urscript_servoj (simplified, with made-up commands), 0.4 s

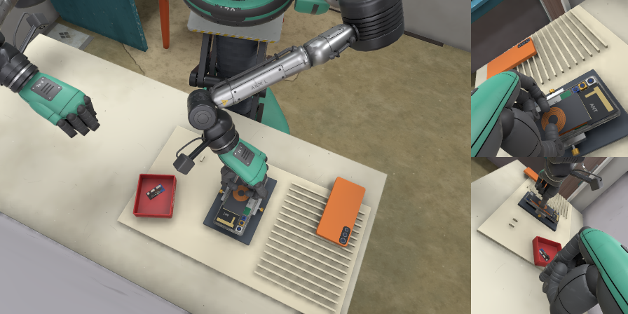R joints 89 64 -57 95 119 -74 -44, 536 -207 129, 5 19 -98, 27 94 20, 0, tips 21 44 80, 18 47 124, 6 44 74, -10 40 67, -23 39 60. L joints 129 17 -120 88 86 -94 143, 592 115 41, 16 -3 -99, -25 -97 -1, 8, tips 17 -29 105, 19 -61 106, 6 -44 73, -10 -40 65, -21 -39 59. Torso joints 163. Base. Camera 836 132 720, -43 -6 -90, -18 98 2
right: servoj([1.5460, 1.1096, -0.9944, 1.6640, 2.0702, -1.2991, -0.7623])
right: rq_move(255)
right: set_thumb([0.021, 0.044, 0.080])
right: set_index([0.018, 0.047, 0.124])
right: set_middle([0.006, 0.044, 0.074])
right: set_ring([-0.010, 0.040, 0.067])
right: set_little([-0.023, 0.039, 0.060])
left: servoj([2.2553, 0.3016, -2.0908, 1.5409, 1.4943, -1.6432, 2.4914])
left: rq_move(233)
left: set_thumb([0.017, -0.029, 0.105])
left: set_index([0.019, -0.061, 0.106])
left: set_middle([0.006, -0.044, 0.073])
left: set_ring([-0.010, -0.040, 0.065])
left: set_little([-0.021, -0.039, 0.059])
set_torso([0.163])
set_base([0.000, 0.000, 0.0000])

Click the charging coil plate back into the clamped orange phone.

right: set_thumb([0.021, 0.044, 0.081])
right: set_index([0.017, 0.048, 0.125])
right: set_little([-0.022, 0.039, 0.060])
left: servoj([2.2503, 0.2995, -2.0916, 1.5402, 1.4915, -1.6409, 2.4947])
left: rq_move(232)
left: set_thumb([0.017, -0.029, 0.107])
left: set_index([0.017, -0.064, 0.108])
left: set_middle([0.006, -0.043, 0.074])
left: set_ring([-0.011, -0.040, 0.066])
left: set_little([-0.021, -0.039, 0.060])
